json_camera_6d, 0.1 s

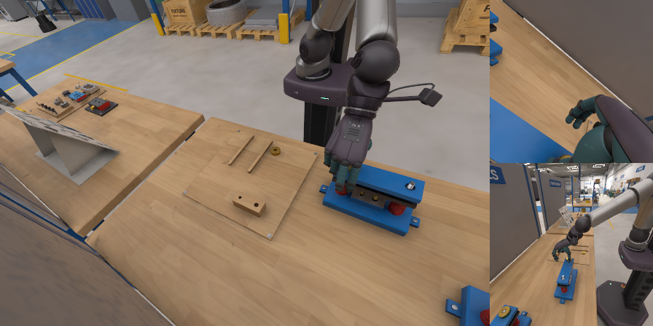R 237 30 518, 17 66 73, -51 70 -50, 56, tips 26 6 124, 24 77 125, 6 77 125, -10 40 66, -21 39 60. Base. Camera 575, -17 -66 -73
{"arm": {"position": [0.237, 0.030, 0.518], "rotation": [0.842, 0.290, -0.455, -0.511, 0.696, -0.504], "gripper": 0.056, "thumb": [0.026, 0.006, 0.124], "index": [0.024, 0.077, 0.125], "middle": [0.006, 0.077, 0.125], "ring": [-0.010, 0.040, 0.066], "little": [-0.021, 0.039, 0.060]}, "base": [0.000, 0.000, 0.000]}

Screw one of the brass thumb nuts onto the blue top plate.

{"arm": {"position": [0.224, 0.030, 0.522], "rotation": [0.880, 0.235, -0.413, -0.443, 0.717, -0.538], "gripper": 0.039, "thumb": [0.022, 0.023, 0.123], "index": [0.024, 0.078, 0.125], "middle": [0.006, 0.077, 0.125], "ring": [-0.010, 0.040, 0.066], "little": [-0.021, 0.039, 0.060]}, "base": [0.000, 0.000, 0.000]}
